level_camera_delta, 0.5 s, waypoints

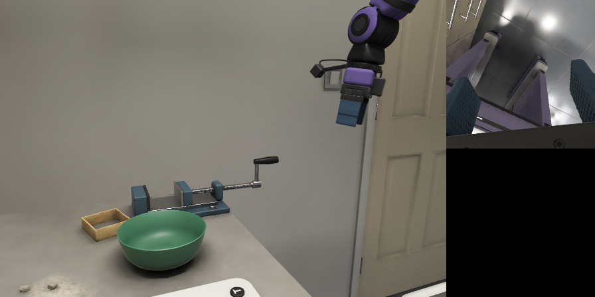R 279 78 682, -16 99 1, 50 7 86, 94. Camera 1176, 0 21 98, 100 0 0

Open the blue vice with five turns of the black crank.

R442534523507437514500
